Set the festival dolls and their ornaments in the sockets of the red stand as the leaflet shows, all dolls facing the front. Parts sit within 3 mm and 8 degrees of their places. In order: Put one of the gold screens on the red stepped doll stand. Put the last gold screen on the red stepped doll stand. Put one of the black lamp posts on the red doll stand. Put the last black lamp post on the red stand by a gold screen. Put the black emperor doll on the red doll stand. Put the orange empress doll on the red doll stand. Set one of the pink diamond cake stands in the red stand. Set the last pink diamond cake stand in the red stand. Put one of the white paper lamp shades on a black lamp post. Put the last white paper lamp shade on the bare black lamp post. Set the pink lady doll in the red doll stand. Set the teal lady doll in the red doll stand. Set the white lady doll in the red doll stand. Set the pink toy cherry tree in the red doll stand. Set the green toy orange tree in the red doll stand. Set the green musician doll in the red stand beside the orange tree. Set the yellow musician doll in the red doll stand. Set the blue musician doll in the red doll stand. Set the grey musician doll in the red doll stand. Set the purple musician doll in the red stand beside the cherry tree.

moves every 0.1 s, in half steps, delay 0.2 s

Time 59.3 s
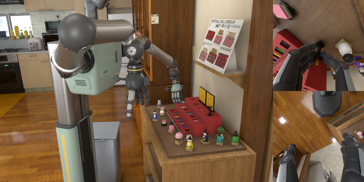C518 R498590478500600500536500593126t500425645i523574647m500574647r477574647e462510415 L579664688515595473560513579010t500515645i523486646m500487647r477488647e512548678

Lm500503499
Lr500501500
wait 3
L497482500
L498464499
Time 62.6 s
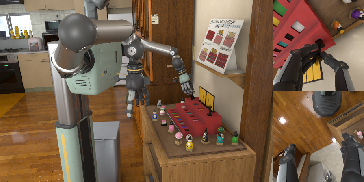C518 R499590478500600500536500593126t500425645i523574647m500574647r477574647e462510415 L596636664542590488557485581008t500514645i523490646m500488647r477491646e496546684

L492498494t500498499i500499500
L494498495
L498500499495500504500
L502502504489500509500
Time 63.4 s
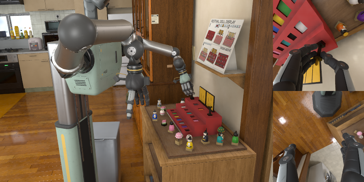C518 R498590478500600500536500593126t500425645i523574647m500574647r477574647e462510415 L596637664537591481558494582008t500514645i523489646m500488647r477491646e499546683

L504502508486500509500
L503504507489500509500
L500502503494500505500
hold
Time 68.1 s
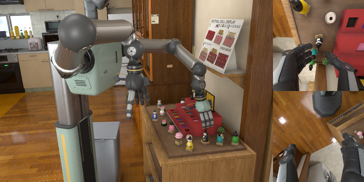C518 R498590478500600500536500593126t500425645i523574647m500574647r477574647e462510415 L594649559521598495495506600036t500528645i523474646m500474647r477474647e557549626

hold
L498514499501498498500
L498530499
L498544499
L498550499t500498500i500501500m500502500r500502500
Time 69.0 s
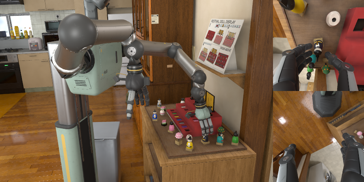C518 R498590478500600500536500593126t500425645i523574647m500574647r477574647e462510415 L594661559521598496494505600033t500526645i523475646m500476647r477476647e557555624

Lt500495500i500505500m500505500r500505500
Lt500495500i500505500m500505500r500505500
Lt500495500i500505500m500506500r500505500
Lt500499500i500505500m500501500r500505500
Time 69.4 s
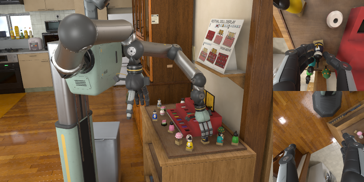C518 R498590478500600500536500593126t500425645i523574647m500574647r477574647e462510415 L594664559521598496494505600021t500520645i523481646m500482647r477482647e557557623

Li500505500r500505500
Lt500500499i500505500r500504500
Lt500495498i500500499m500505498r500500499
Lt500492497i500500499m500506498r500501499
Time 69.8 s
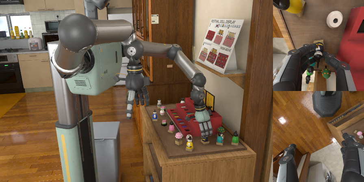C518 R498590478500600500536500593126t500425645i523574647m500574647r477574647e462510415 L594664559521598496494505600019t500519645i523487647m500483648r477488647e557557623

Li500500499m500506498
hold
Lm500507498
Lt500495499
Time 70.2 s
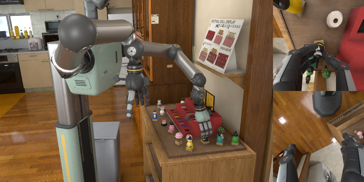C518 R498590478500600500536500593126t500425645i523574647m500574647r477574647e462510415 L594664559521598496494505600016t500517644i523489646m500483647r477489646e557557623

L497496500
L496482502
L492460504
L480428510
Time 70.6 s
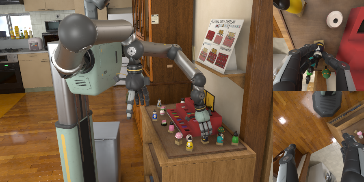C518 R498590478500600500536500593126t500425645i523574647m500574647r477574647e462510415 L594664559521598496494505600016t500516645i523489645m500482647r477489646e557557623

L470404525501502498500e491450543
L476400557502504497500e480444562
L486412588505506496500e467450580
L495430610506506495500
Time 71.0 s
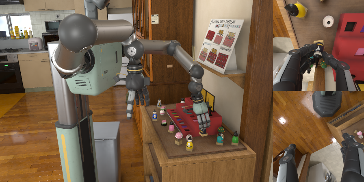C518 R498590478500600500536500593126t500425645i523574647m500574647r477574647e462510415 L590649562522597496495505600016t500516645i523489645m500482647r477489646e556550630

L505444620506508495500
L510456623508508496500
L512466627509508494500
L513474628509508494500
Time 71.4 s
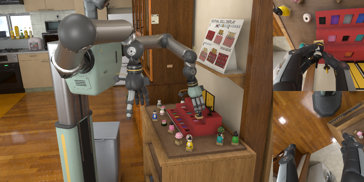C518 R498590478500600500536500593126t500425645i523574647m500574647r477574647e462510415 L590633585526597499501501600016t500516645i523489645m500482647r477489646e545542650

L515480629509510494500
L517488626509510494500
L518498619507508493500
L516510598507506493500
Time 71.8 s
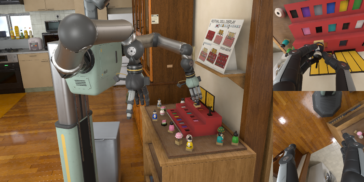C518 R498590478500600500536500593126t500425645i523574647m500574647r477574647e462510415 L593628609529596502506496600016t500516645i523489645m500482647r477489646e529542668

L510518574506504495500
L504520542504502498500
L499518514503502500500
L499510502
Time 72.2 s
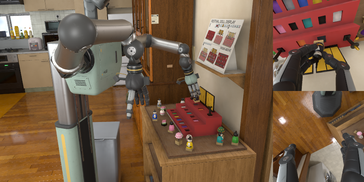C518 R498590478500600500536500593126t500425645i523574647m500574647r477574647e462510415 L597629636534594506512490599016t500516645i523489645m500482647r477490646e517544676

L498502499
Lm500509498
hold
hold
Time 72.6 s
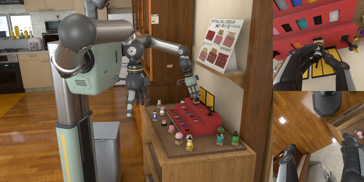C518 R498590478500600500536500593126t500425645i523574647m500574647r477574647e462510415 L598632638534594506513489599016t500516645i523489645m500482647r477490646e517544676

hold
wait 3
L498496496
hold
hold
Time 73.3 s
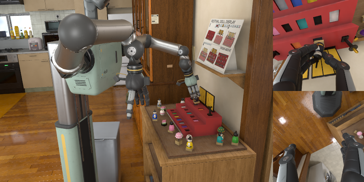C518 R498590478500600500536500593126t500425645i523574647m500574647r477574647e462510415 L598632638534594506513489599016t500516645i523489645m500483648r477490646e517544676

hold
L497498498498500499500
L495502496
L495506496498500499500
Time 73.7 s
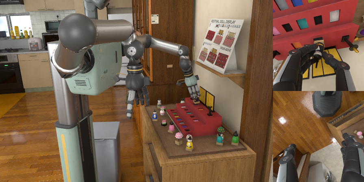C518 R498590478500600500536500593126t500425645i523574647m500574647r477574647e462510415 L598632637534594506513489599016t500516645i523489645m500483648r477490646e517544676

L497508498
L496510499
L495506496
L495500494
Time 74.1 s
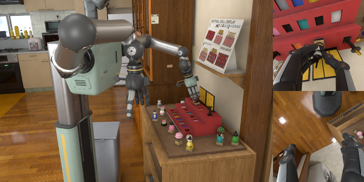C518 R498590478500600500536500593126t500425645i523574647m500574647r477574647e462510415 L597634637535594505513490599016t500516645i523489645m500483648r477490646e516544676

L493496493
L493496493
L497498498495500504500
L502502504490500507500
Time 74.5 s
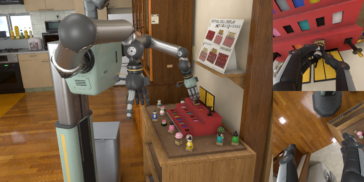C518 R498590478500600500536500593126t500425645i523574647m500574647r477574647e462510415 L597635636535594505513490599016t500516645i523489645m500483648r477490646e517545676

L504502508486500509500
L504502508486500509500
L505502511489500509500
L504504508489500509500
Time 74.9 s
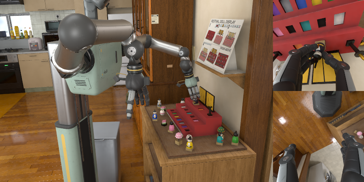C518 R498590478500600500536500593126t500425645i523574647m500574647r477574647e462510415 L597636637529596498513498599016t500516645i523489645m500483648r477490646e517544676

L504504508489500509500
L503502507490500507500
hold
L497498500497498500500m500509496
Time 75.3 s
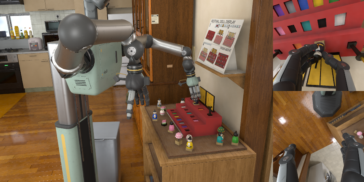C518 R498590478500600500536500593126t500425645i523574647m500574647r477574647e462510415 L599637639523597489513508599016t500516645i523489645m500483648r477490646e518545675

hold
L498498499500500500500
L498498499
Lt500497499m500507498
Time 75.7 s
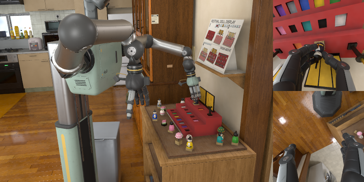C518 R498590478500600500536500593126t500425645i523574647m500574647r477574647e462510415 L599637639522597487512510599016t500516645i523489645m500483647r477490646e518545675

Lt500499500m500502500
L498496499t500501500m500499500
Li500499500r500499500
L497496498t500501500i500498500m500499500r500498500
Lt500501500
